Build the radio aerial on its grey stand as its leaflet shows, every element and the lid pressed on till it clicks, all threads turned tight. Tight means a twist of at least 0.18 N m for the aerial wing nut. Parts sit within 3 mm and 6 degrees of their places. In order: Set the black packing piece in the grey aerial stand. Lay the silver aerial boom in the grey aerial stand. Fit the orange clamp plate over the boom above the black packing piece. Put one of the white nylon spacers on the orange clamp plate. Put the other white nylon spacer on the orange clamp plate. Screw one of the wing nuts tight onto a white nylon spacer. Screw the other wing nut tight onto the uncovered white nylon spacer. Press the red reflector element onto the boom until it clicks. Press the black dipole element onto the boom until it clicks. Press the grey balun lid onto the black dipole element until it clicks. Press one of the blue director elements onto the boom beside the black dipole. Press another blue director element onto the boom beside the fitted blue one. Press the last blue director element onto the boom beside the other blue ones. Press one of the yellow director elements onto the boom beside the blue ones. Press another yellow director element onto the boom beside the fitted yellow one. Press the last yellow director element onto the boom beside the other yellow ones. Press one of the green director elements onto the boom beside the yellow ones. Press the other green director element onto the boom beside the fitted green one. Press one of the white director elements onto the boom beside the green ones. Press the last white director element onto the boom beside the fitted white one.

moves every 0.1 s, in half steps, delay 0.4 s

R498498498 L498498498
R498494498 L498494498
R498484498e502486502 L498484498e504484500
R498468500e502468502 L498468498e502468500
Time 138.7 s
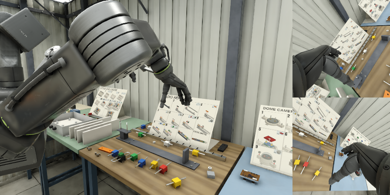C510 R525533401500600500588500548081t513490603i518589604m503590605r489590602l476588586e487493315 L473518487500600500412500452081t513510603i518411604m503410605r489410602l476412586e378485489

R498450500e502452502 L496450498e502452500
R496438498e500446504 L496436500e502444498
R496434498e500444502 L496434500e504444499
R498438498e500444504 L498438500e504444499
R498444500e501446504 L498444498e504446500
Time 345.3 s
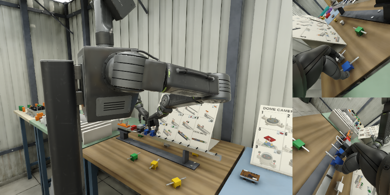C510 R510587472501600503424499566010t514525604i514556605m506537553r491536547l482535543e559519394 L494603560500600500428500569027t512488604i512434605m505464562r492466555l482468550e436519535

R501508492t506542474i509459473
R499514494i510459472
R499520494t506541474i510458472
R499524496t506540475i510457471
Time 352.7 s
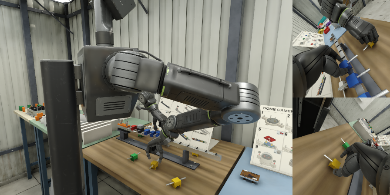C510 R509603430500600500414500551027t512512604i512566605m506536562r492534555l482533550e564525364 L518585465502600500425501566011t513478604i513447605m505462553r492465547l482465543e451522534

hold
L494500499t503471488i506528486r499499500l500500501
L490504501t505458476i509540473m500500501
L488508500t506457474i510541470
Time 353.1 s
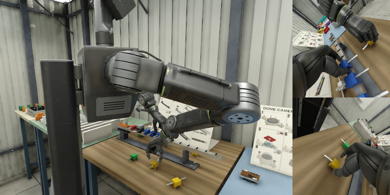C510 R509603430500600500414500551027t512512604i512566605m506536562r492534555l482533550e564525364 L518587465502600500425501566011t513478604i513447605m505462553r492465547l482465543e451523534

L488514499t507457474i511543469m500499500
L490518497t506460476i511545468m500500499l500500499
L494524497t507462478i512547467
L497526496t507464479i512549466
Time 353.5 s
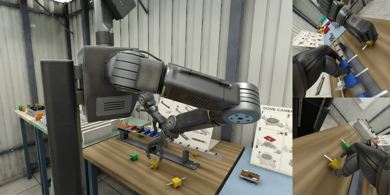C510 R510603430500600500414500551027t512512604i512566605m506536562r492534555l482533550e564525364 L517587465502600500425501566008t512475603i513445605m505462554r491464547l482465543e451523534

L497528496t507463477i511548469
L497528496
L497526496
L499516496502500502500
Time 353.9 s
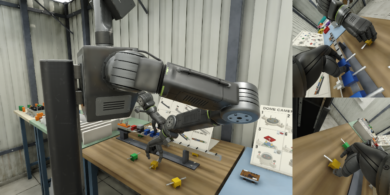C510 R509603430500600500414500551027t512512604i512566605m506536562r492534555l482533550e564525364 L517588466503600500425502566007t512472602i512442605m505462553r491464547l481465543e450523534

L499504496
L499498496
L498492498
L500490498
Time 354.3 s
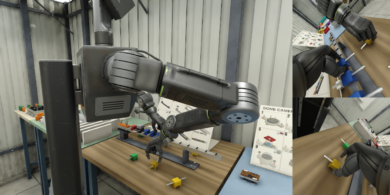C510 R509603430500600500414500551027t512512604i512566605m506536562r492534555l482533550e563525364 L516588466503600500425502566006t511471602i512442605m505462553r491464547l481465543e450524534

L500488498
hold
hold
hold
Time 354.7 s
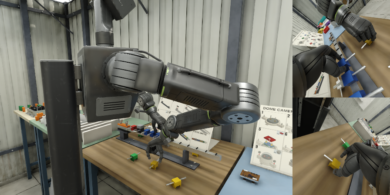C510 R510603430500600500414500551027t512512604i512566605m506536562r492534555l482533550e564525363 L517588466502600500424501566006t512471602i512441605m505462553r491464547l481465543e450523534

R496510498t500505500i500495500 L502492496t503479491i505529490
R496520500 L504492497t499500500i500501500
R496526500t500505500i500495500 L504492497t500501500i500499500
R498524500t500504500i500495500 L502492498i500497500
R498516498t500504500i500495500 L500482498t500499499i500496500
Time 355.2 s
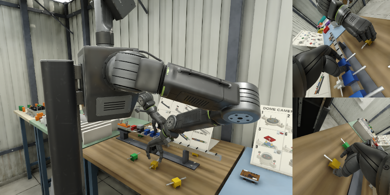C510 R509603430500600500414500551026t512513604i512566605m506536562r492534555l482533550e564525364 L517587466502600500425501566007t512472603i512442605m505462553r491464547l481465543e450523534

Rt500504500i500495500 L500470498t500499499i500496500
Rt500504500i500494500 L498460498t500506500i500496500m500501504r500502502l500501503
Rt500504500i500494500 L499460496t500508501i500499500m500500505r500502503
Rt500504500i501494500 L498472498i500501500m500500505r500502506l501501505
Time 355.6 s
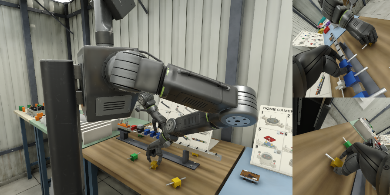C510 R509607430500600500414500551017t513519605i512559605m506536562r492534555l482533550e563528364 L517586466502600501425501566012t512476603i512440605m505462553r491464547l481465543e451523534

Rt500504499i501495499 L498486498m500500505l501500503
Rt501511497i502489496m500500498r500500498l501500498 Lm500500504l501500503
Rt502518494i503483493m500500497 Lm500500502r500500502
Rt502519494r500500498 Lm500500502
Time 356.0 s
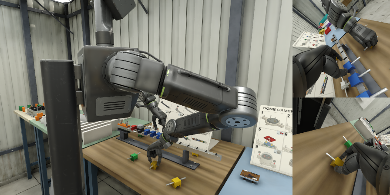C510 R509608430500600500414500551012t513521605i512555606m506536562r492534555l482533550e563528364 L517579466502600501425501566019t512482604i512437605m505463557r491466550l481466546e450520535

R498496498t502519494i503483494m500500497r500500498l500500498 L498498500r500500502l500500501
R500478500m500500497r500500498e505482505 L498492514500496500500e492484503
R501458504500502500500r500500498l500500498 L498484532500492500500m500500501
R508432517500504500500m500500497r500500498l500500498 L497472554500488500500
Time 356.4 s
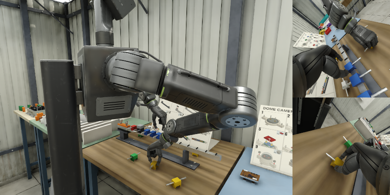C510 R509608430500600500414500551010t513522604i513553605m506536560r492534553l482533548e563528364 L517579466502600501425501566020t512483604i512438605m505463561r491466554l482466549e450520535

R516412532500506500500 L497464572500486502500
R526392548500508500500m500500497r500500498l500501498 L497456592500482502500
R536386563500510500500 L499450605500478502500
R546400580500514500500t503518495m500501498r500501498l500501498e508444533 L498448611500476502500
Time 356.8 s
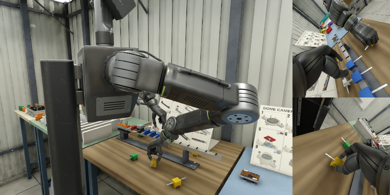C510 R510602431500600500415500552010t513523604i515554605m506536556r492534551l482533546e564524365 L517577470502600501422501563020t512483604i512438605m505463562r491466555l482466549e446516535

R555426596500518500500e502464549 L499450607500478502500
R555460596500518500500e497484554 L498456595500480500500
R548486585500516500500e494504552 L499464576500484500500
R533510557502510500500i501482493r500501499l500501500e493514537 L499472554500488500500
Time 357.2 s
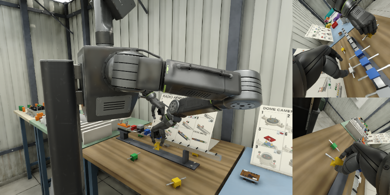C510 R516583441500600500418500557010t513523604i515554605m506537553r492534549l482534544e566514368 L517569488501600500415501553020t512483604i512438605m505463562r491466556l482466549e434510535

R520522531502506500500 L498480536500492502500
R509520511 L498486520
hold
hold
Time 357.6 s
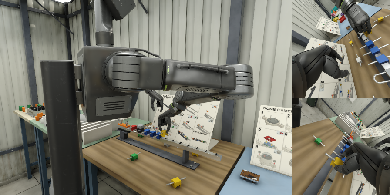C510 R524579457500600499423500564010t513523604i514554605m506538553r492535548l482535543e565513376 L517562503500600500410501544020t512483604i512438605m505463562r491466556l482466549e426507534

hold
hold
L500500496
hold
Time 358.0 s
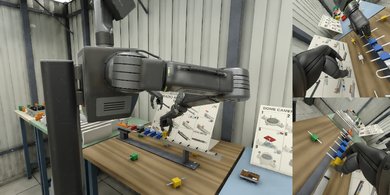C510 R526582459500600500424500565011t514523605i513554605m506537553r492536547l481536543e565514378 L517561505500600499409500542020t512483604i512438605m505463562r491466556l482466549e425507534

hold
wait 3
R498506498500496500500
R498514498502490500500
R498518498502490500500
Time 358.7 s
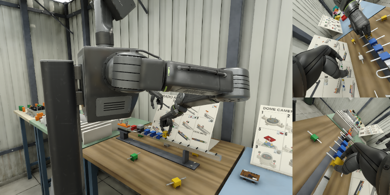C510 R526582459500600500424500565011t514523605i513554605m506537553r492536547l481536543e565514378 L517561505500600499409500542020t512483604i512438605m505463562r491466556l482466549e425507534

R498518498
R499516496
R499516496
hold
Rt500518494
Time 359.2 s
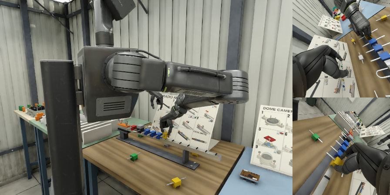C510 R526584459500600501421499562011t514523605i513554605m506537553r492536547l481536543e564517378 L517561505500600499409500542020t512483604i512438605m505463562r491466556l482466549e425507534

R498500498
hold
hold
R501500494t503529488i506472487m500500501l501499500
